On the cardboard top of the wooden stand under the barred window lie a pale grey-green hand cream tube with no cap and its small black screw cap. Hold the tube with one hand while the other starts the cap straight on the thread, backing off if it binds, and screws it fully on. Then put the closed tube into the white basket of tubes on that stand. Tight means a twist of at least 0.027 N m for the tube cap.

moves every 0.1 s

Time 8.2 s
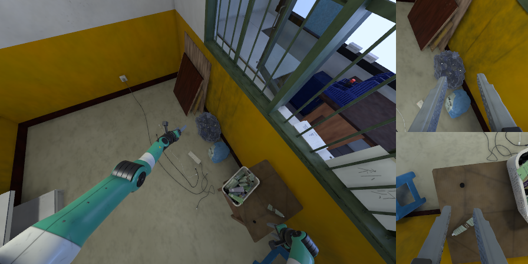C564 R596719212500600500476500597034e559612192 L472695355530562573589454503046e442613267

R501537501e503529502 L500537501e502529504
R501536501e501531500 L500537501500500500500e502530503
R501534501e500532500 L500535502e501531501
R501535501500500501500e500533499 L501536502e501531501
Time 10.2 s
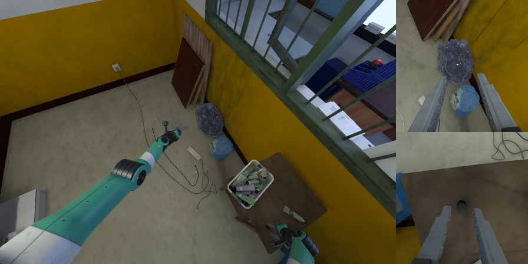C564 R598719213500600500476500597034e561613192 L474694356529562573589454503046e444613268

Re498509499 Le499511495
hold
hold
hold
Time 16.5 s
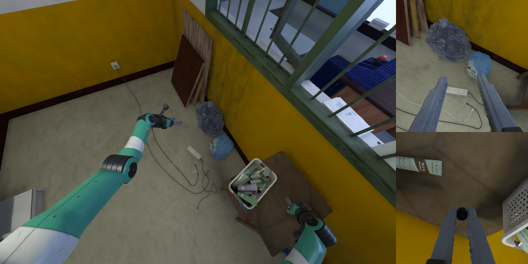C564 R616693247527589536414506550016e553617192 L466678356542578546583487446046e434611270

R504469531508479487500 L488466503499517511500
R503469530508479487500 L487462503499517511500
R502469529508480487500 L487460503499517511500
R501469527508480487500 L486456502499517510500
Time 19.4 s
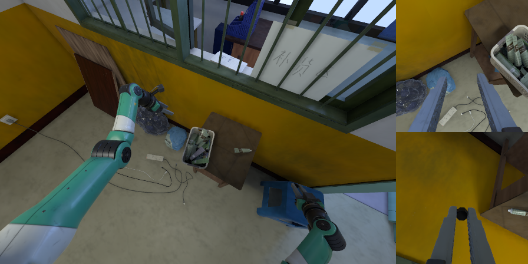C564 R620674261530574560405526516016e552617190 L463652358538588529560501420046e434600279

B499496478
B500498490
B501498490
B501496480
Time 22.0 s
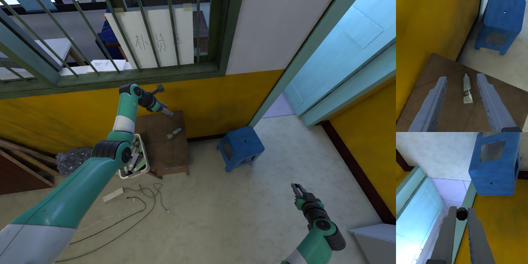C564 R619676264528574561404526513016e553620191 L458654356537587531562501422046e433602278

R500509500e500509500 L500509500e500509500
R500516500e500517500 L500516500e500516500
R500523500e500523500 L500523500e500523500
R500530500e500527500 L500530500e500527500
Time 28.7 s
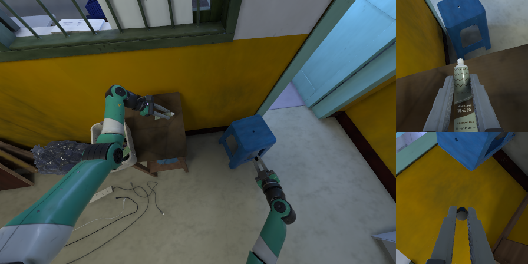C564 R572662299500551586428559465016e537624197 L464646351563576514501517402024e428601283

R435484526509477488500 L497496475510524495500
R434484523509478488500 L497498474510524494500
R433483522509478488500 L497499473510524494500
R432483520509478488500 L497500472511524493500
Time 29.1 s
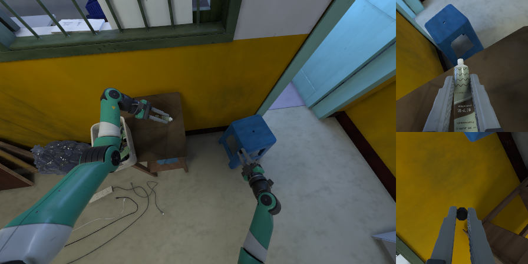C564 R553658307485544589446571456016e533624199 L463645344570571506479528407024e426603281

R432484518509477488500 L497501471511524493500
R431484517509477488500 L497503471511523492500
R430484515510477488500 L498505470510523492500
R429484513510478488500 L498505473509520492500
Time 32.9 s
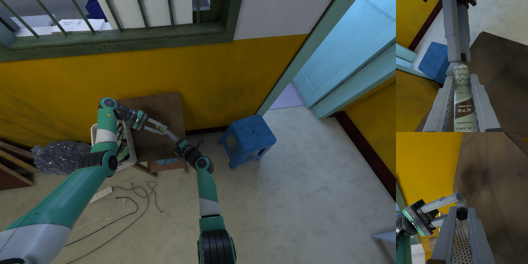C564 R465645324433530568517595475016e513609224 L461647329578561489450550429024e423607278

R501500499 L501500499
hold
hold
hold
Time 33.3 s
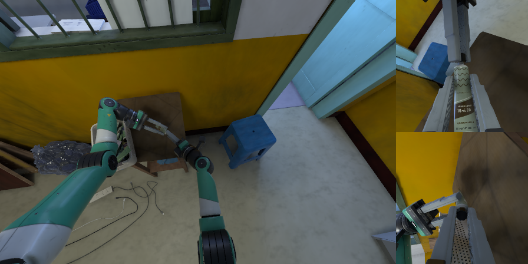C564 R465645324433530568517595475016e513609224 L462647329578561488450550429024e423607278

hold
hold
R499500500493504507500
R499500500484508516500
R499500501471513529500
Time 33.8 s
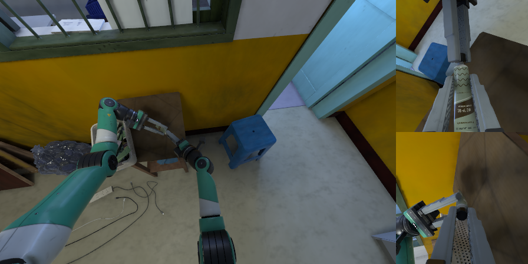C564 R465644324434530568511595470016e513610223 L462647329578561488450550429024e423606278

R499500501461518540500
R499500501454521547500
R499500501451522551500
R499500500449523552500
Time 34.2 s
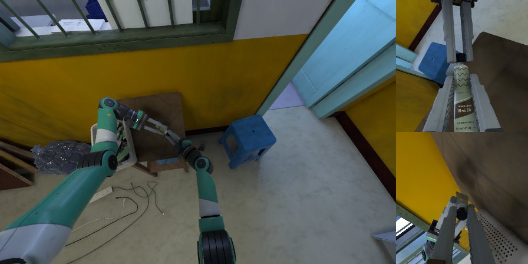C564 R465645324434530569465568436016e513610223 L462647329578561488450550429024e423606278

R499500500449523553500
R500500501448523553500
R499500501448523553500
R499500501448523553500
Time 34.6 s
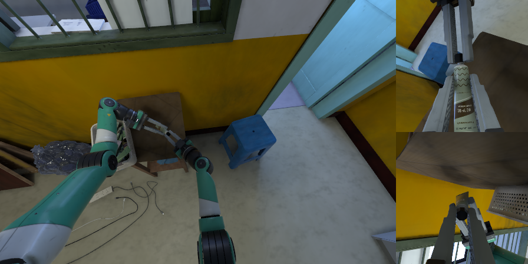C564 R465645324433530568428499430016e513609224 L462647329578561488450550429024e423606278

R500500501448523553500
R500500500449523553500
R500500500449523553500
R500500501449523553500
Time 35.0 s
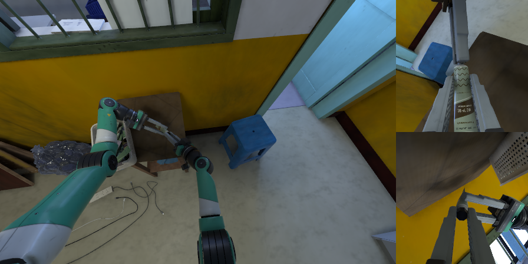C564 R465645324433530568436431468016e513609224 L462647329578561488450550429024e423607278

R499500501448523553500
R499500501448523553500
R499500501448523553500
R500500500448523553500
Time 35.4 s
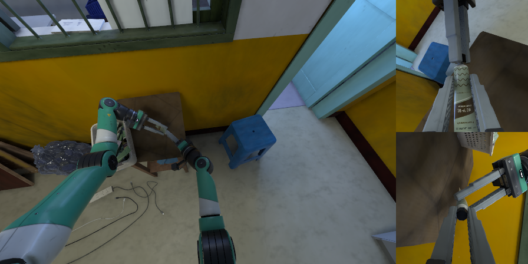C564 R465645324433530568483405525016e513609224 L462648329578561488450550429024e423607278

R500500500448523553500
R500500500448523553500
R500500501448523552500
R499500501448523552500
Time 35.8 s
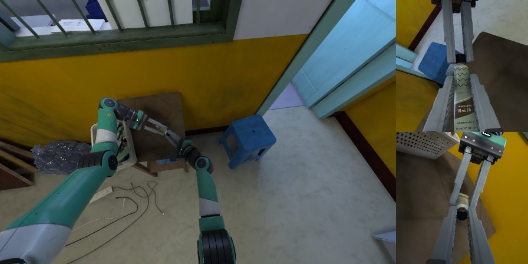C564 R465645324433530568541438567016e513609224 L462648329578561488450550429024e423607278

R499500501448523552500
R499500501449524553500
R500500500449524553500
R500500500448524553500
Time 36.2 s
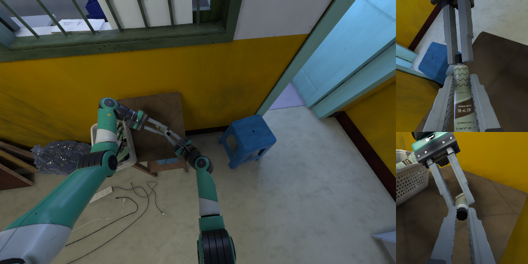C564 R465645324433530568573509567016e513609224 L462647329578561488450550429024e423607278

R500500500448523553500
R499500501448523553500
R499500501451522550500
R499500501463517537500
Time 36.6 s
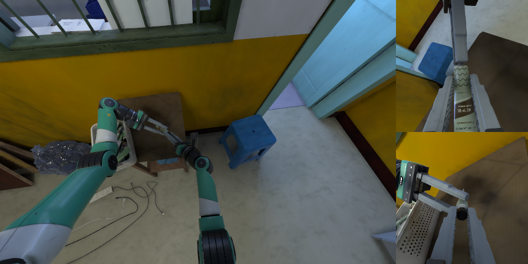C564 R465645324433530568561575527016e513609224 L462647329578561488450550429024e423607278

R499500500478510522500
hold
hold
hold
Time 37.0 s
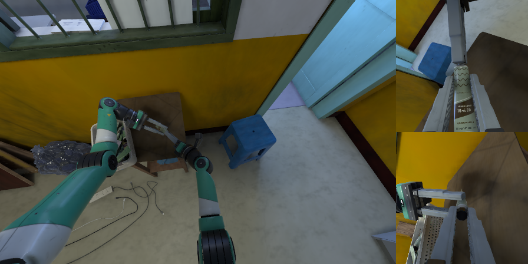C564 R465645324434530568546588506016e513609224 L462647329578561488450550429024e423606278

hold
R500500500500500500510
hold
hold
hold
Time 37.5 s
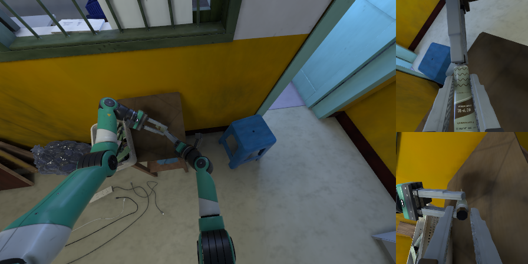C564 R465645324433530568546588506026e513609224 L462647329578561488450550429024e423607278

R500500501502499498500
R500500500515494486500
R500500500529487471500
R501500499541482458500
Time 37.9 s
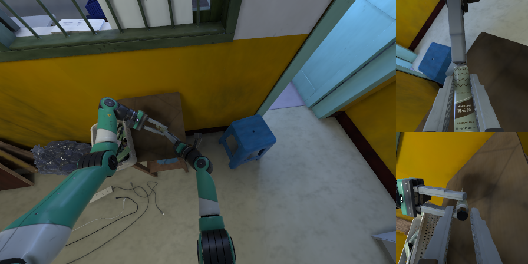C564 R465645324433530569554582517026e513609224 L462647329578561488450550429024e423607278

R501500499547479452500
R501500500549478450500
R500500500550478449500
R500500500550478449500
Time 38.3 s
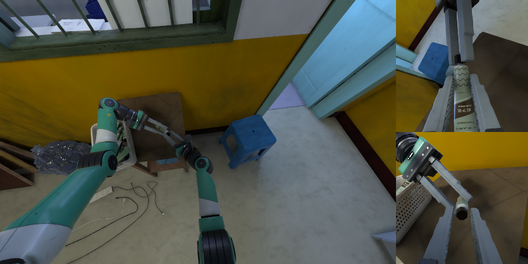C564 R465645324433530568575527561026e513609224 L462647329578561488450550429024e423607278

R500500500550478448500
R500500500550478448500
R500500500550477448500
R500500500550477449500
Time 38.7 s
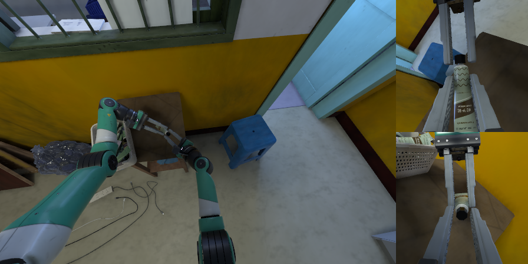C564 R465645324434530569553454571026e513609223 L462647329578561488450550429024e423607278

R500500500550477449500
R500500500550477449500
R500499500550478449500
R500500500550478448500
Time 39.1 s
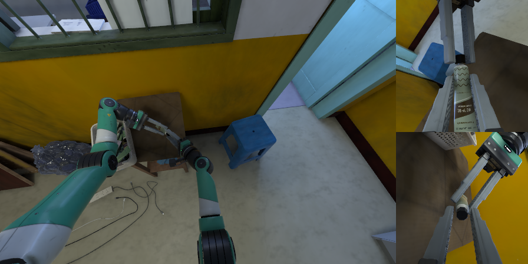C564 R465645324433530568501409541026e513609224 L462647329578561488450550429024e423607278

R500500500551478448500
R500500500550478448500
R500500500550477449500
R500500500550477449500
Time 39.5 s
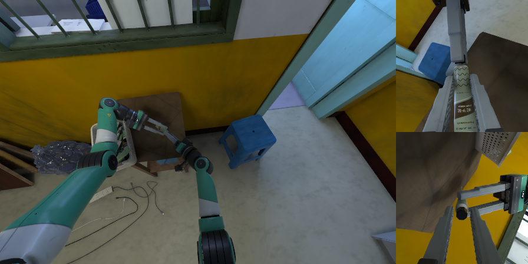C564 R465644324434530569448416486026e513609223 L462647329578561488450550429024e423607278

R500500500548478451500
R500500500536484463500
hold
hold
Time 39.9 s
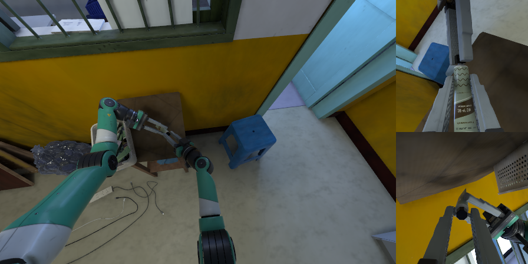C564 R465645324433530568426459446026e513609224 L462647329578561488450550429024e423607278

R500500500503499497496
hold
hold
hold
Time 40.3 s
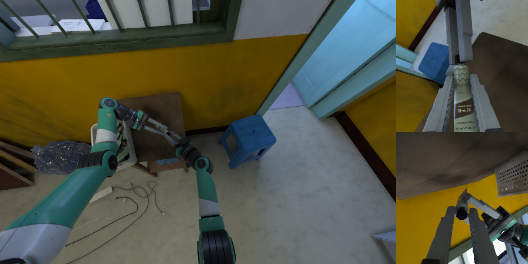C564 R465644324434530568426462444022e513609223 L462647329578561488450550429024e423607278

R500500500500500500496
hold
R500500500500500500496
hold
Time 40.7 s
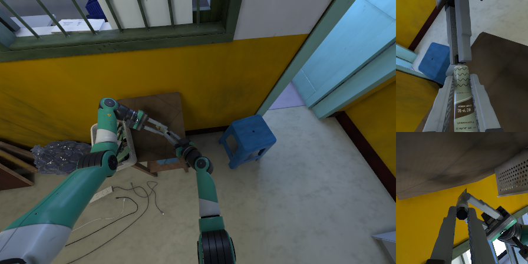C564 R465645324434530569426462444016e513609223 L462647329578561488450550429024e423607278

R500500500498501502496
R500500500486506515500
R500500500472512529500
R500500500460518541500
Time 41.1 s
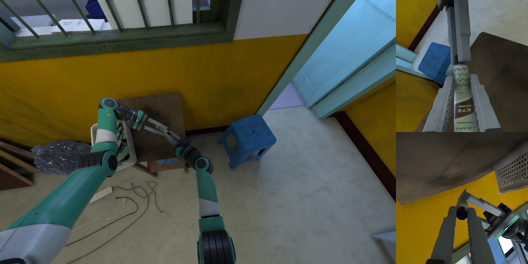C564 R465645324433530568428449452016e513609224 L462647329578561488450550429024e423607278

R500500500454520547500
R500500500452521549500
R500500500451522550500
R500500500451522551500
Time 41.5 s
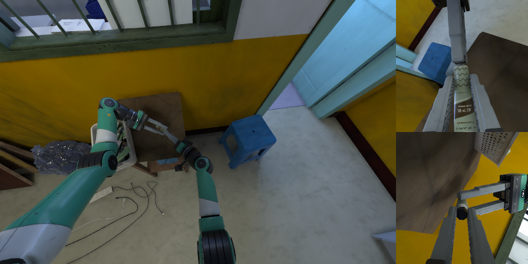C564 R465645324433530568460408501016e513609224 L462647329578561488450550429024e423607278

R500500500451522551500
R499500500451522551500
R500500500451522551500
R500500500451522550500
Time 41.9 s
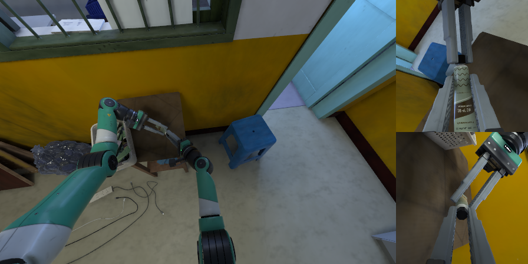C564 R465645324434530569515416552016e513609224 L462647329578561488450550429024e423607278

R500500500451522550500
R500500500451522550500
R500500500451522551500
R500500500451522551500
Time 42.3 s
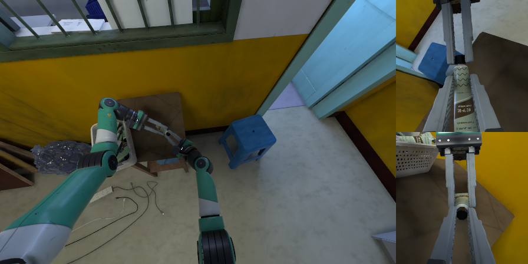C564 R465645324434530568562470573016e513609224 L462647329578561488450550429024e423607278

R500500501451522551500
R500500501451522551500
R500499501452522549500
R500500500457519543500
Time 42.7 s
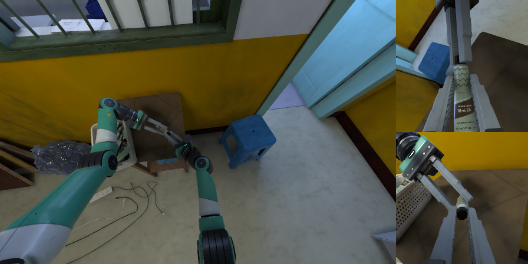C564 R465645324433530568573542553016e513609224 L462647329578561488450550429024e423607278

R500500500465516535500
R500500500477510523500
R500500500488506513500
hold
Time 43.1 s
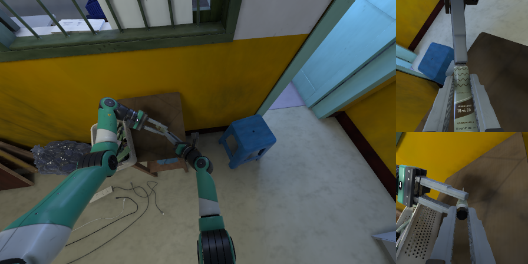C564 R465645324433530568561575526016e513609224 L462647329578561488450549429024e423606278

hold
hold
hold
R500500500499500500518
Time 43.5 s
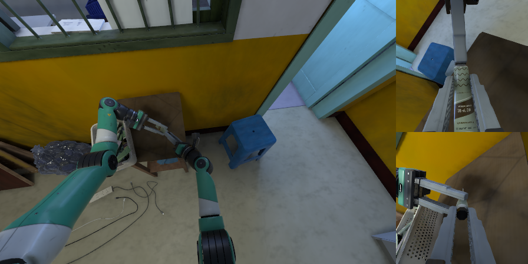C564 R465645324434530569560576525016e513609224 L462647329578561488450549429024e423606278

hold
hold
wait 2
R501499500501500500500
R504498496503499498500 L499498501500499500500
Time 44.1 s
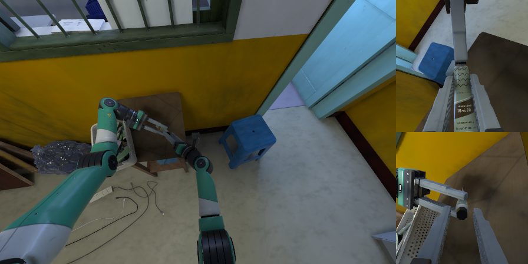C564 R465645324434530568560576524034e513609224 L462647329578561488450550429024e423607278

R509496491506497494500 L497495503500498500500
R514495486510496490500 L492488507500493501500
R519493482513494487500 L484479513500488501500
R521492479515493485500 L477470517500482502500
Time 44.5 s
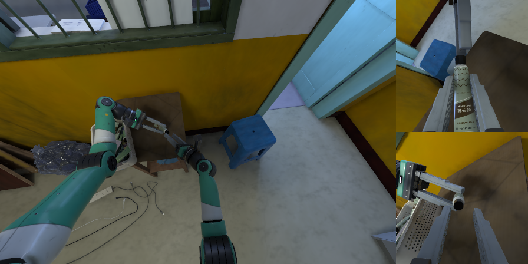C564 R468643321434530569565569532034e515614219 L460645330578562492454549426024e422607277

R522490478516493484500 L472464518499478502500
R523490478516493484500 L470462516498476502500
R522489479516494484500 L469463513498475501500
R518491482514495487500 L469465510497475500500
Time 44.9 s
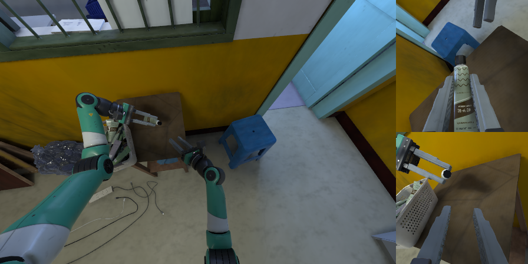C564 R475640314434530569572551547034e518619211 L451634336576564510471547417024e418609274

R512493487510496490500 L470469506497475500500
R507496492 L471473503496475500500
L472476500496475500500
L474480499495475499500
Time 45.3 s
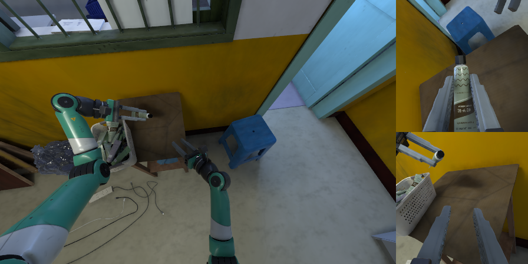C564 R478638311434530569574540554034e519621208 L442625337571565528494544410024e415612271

L475483497495474499500
L476486496495474498500
L476489495495475498500
L477492495495475497500
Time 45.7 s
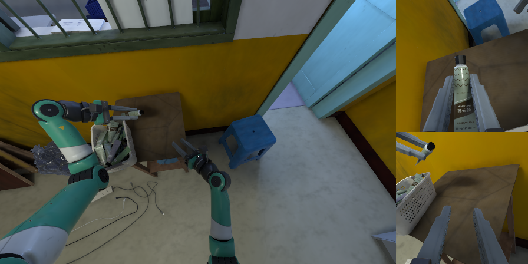C564 R478638311434530569574540554034e519621208 L435620336562566542519539410024e414615266

L477495495494475497500
L478496494494475497500
L478498494494475497500
L479500493495475496500
